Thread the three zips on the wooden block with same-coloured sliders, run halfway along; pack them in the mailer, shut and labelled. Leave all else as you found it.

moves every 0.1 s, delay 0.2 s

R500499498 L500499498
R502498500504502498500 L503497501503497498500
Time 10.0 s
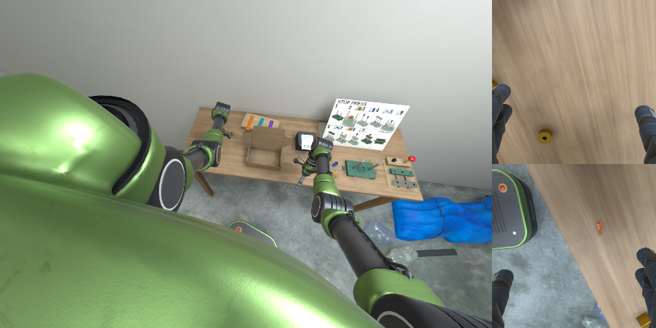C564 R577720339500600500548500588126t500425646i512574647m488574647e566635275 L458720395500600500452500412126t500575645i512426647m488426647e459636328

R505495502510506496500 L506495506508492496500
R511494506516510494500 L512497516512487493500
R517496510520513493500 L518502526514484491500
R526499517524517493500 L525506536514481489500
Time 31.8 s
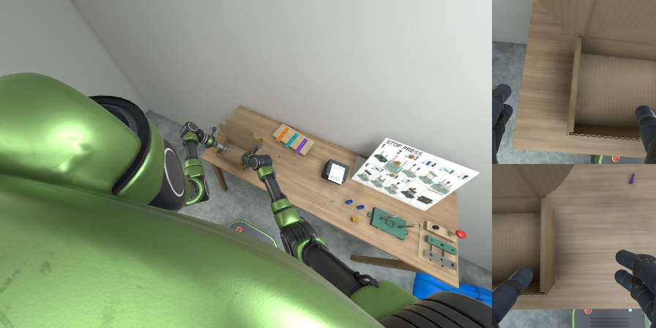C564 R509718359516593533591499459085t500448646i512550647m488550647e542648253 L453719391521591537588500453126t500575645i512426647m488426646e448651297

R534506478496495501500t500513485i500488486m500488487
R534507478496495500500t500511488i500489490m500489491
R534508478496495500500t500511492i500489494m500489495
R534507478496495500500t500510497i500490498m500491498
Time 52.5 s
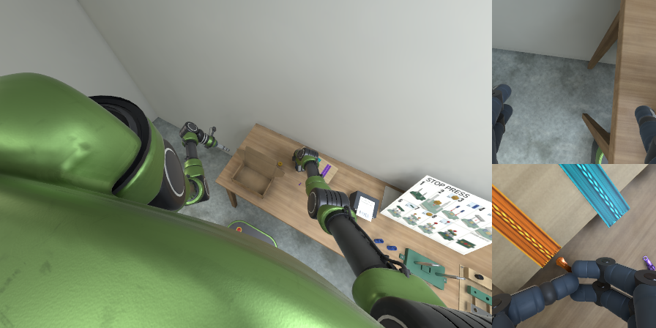C564 R580738361514598489518486403000t500496628i512507631m488502629e562632279 L452719391520591537588500453126t500575645i512426647m488426646e448651297

R503498500
hold
R502498501
R502498501
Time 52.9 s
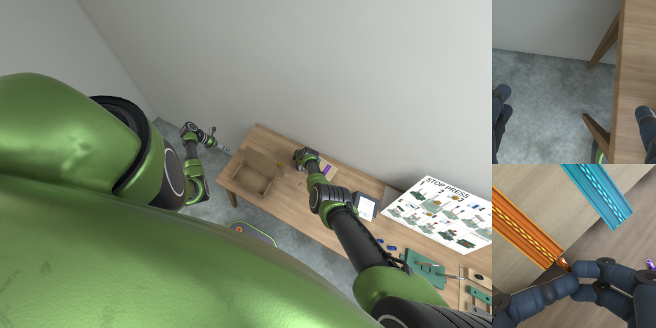C564 R581738362514598489518486403000t500496628i512507631m488502629e563630282 L452718391520591537588500453126t500575645i512426647m488426646e448651297

hold
R501497500t500505498i500494497m500497499
R501497499t500502500i500496498m500499500
R501496499
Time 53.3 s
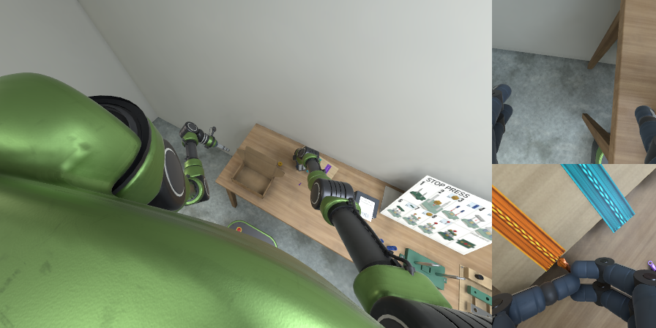C564 R581738363514598489518486403000t500497627i512506631m488502629e564627285 L452719391520591537588500453126t500575645i512426647m488426646e448651297

R502497499
hold
R502497499
hold
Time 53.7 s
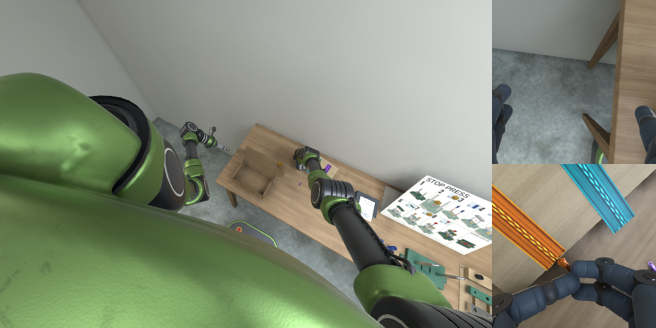C564 R581738363514598489518486403000t500497628i512506632m488503630e564627285 L452719391520591537588500453126t500575645i512426647m488426646e448651297

hold
R499497497
R498495495
R495494492
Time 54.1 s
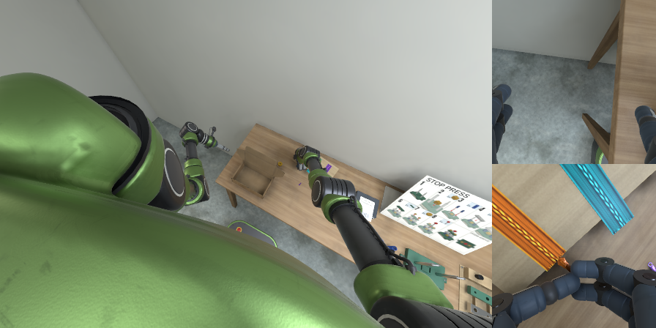C564 R582738363514598489518486403000t500497628i512506632m488504630e565626286 L452719391520591537588500453126t500575645i512426647m488426646e448651297

R493492489
R491491487
R491491487
R494494490
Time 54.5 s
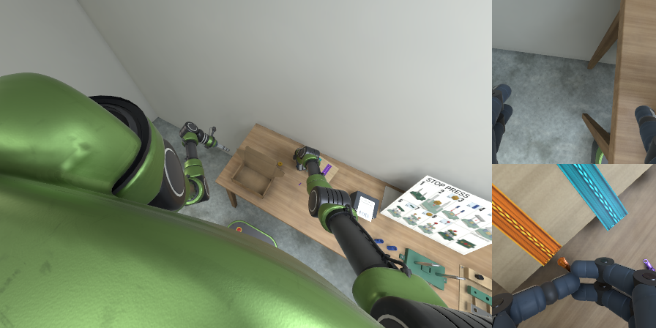C564 R580736362514598489518486403000t500497628i512506632m488504630e562633278 L452719391520591537588500453126t500575645i512426647m488426646e448651297

hold
hold
hold
hold
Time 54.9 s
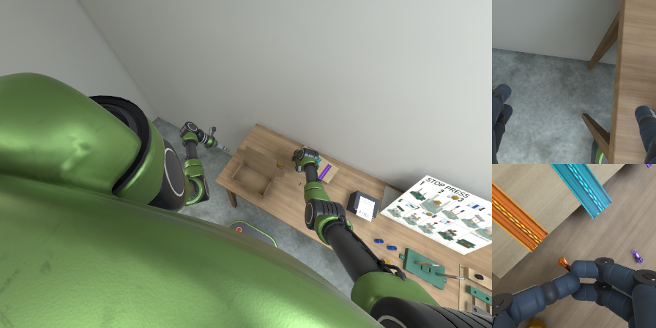C564 R578734359514598489518487403000t500497628i512506632m488504630e561639271 L452718391520591537588500453126t500575645i512426647m488426646e448651297

hold
R506496496 L507494499497499502500
R513494492 L516490501494498505500
R526493488 L533488504492497507500
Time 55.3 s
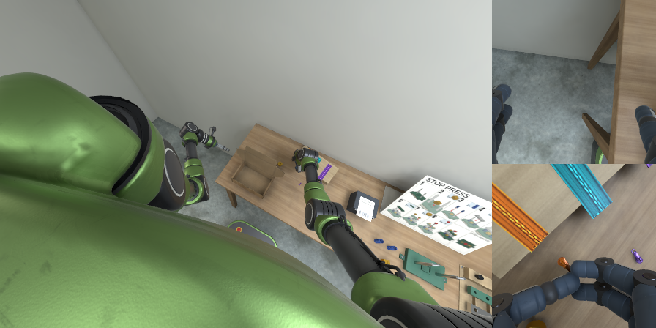C564 R578734359514598489518486403000t500497628i512506632m488504630e560639271 L452719391520591537588500453126t500575645i512426647m488426646e448651297

R537493484500500501500 L547489506492497508500
R546492481 L558491506493496508500
R550490478 L563493505494496507500
R547490478 L565497502496496506500
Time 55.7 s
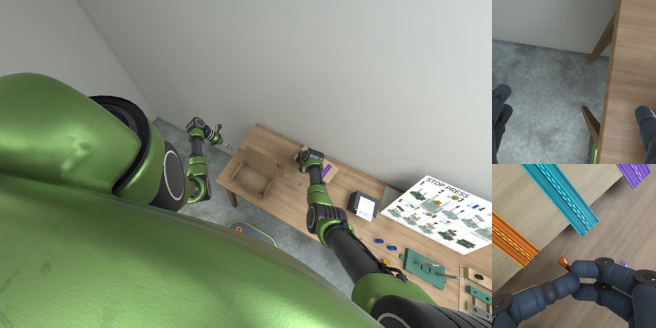C564 R585732356513598489518486403000t500497628i512506632m488504630e563641268 L461716393513594530589502455126t500575645i512426647m488426646e451651299

R542490480 L565499500498496506500
R533492484 L565501496499496505500
R524494489500500499500 L565501494500496505500
R514496494 L565502491501496504500
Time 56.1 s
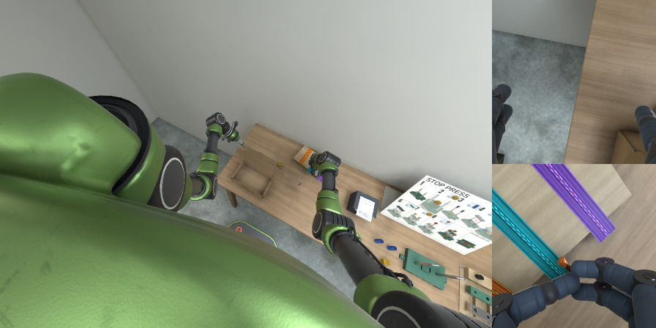C564 R600729350513599489518487403000t500497628i512506632m488504630e567643262 L481715394504597525591507459126t500575645i512426647m488426646e456650301

L565503489502497504500
L564504487503497503500
L563505485504497503500
L563505484505496503500
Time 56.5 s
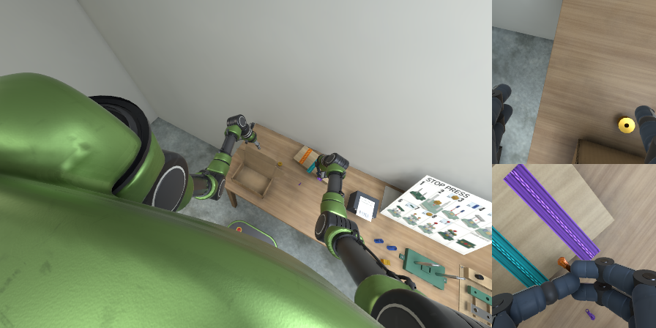C564 R607728347513599489518487403000t500497628i512506632m488504630e569643261 L503716392497597526592513463126t500575645i512426647m488426646e463649302

L563505483505496503500
L563505482506496502500
L562505481507497502500
L562504482509497501500
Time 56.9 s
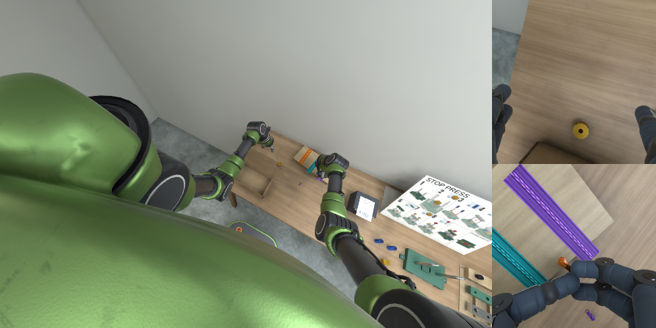C564 R607728347513598489518487403000t500497628i512506632m488504630e569643261 L525718387491595530593519468126t500575645i512426647m488426646e471648302

L562504483510497501500
L563504484512497500500
L563505486514497500500
L559507488515497499500
